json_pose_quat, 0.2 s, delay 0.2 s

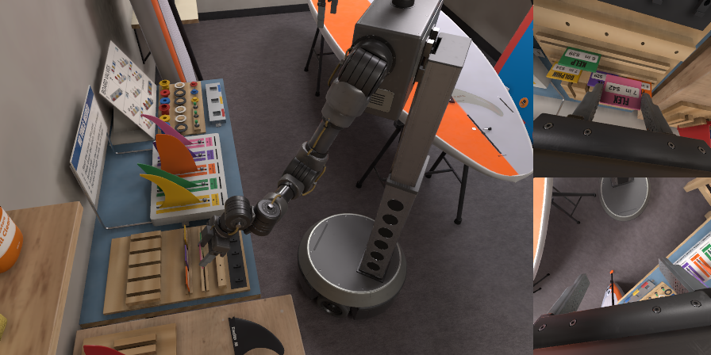R 301 -96 508, 0 0 -100, 0 100 0, 110. L 352 692 89, 45 34 -82, -60 80 0, 59. Base. Camera -126 1166 1105, 32 -60 -73, -89 -46 -1
{"right": {"position": [0.301, -0.096, 0.508], "rotation": [0.000, -0.001, -1.000, 0.000], "gripper": 0.110}, "left": {"position": [0.352, 0.692, 0.089], "rotation": [0.282, -0.304, 0.905, 0.095], "gripper": 0.059}, "base": [0.000, 0.000, 0.000]}

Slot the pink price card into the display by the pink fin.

{"right": {"position": [0.302, -0.096, 0.507]}, "left": {"position": [0.370, 0.614, 0.103], "rotation": [0.280, -0.305, 0.905, 0.094], "gripper": 0.056}}
